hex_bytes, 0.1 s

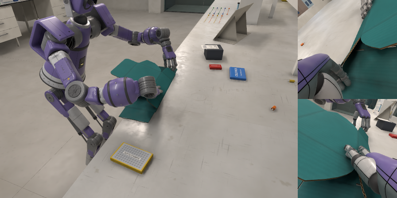R -27 578 846, -26 94 21, 47 -7 88, 40, tips 61 104 70, 30 154 80, 6 163 89, -18 148 94. L 110 562 1203, 1 100 0, -40 1 92, 39, tips 15 -20 124, 21 -75 126, 4 -75 125, -12 -75 122. Base. Camera 1479, -1 55 83, 100 2 0

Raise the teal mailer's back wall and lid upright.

8007FE805800800800BDA7E88018107FA7E68147F87E98168008008008008008008008008008FD800800800800800800800800800800800800800800800
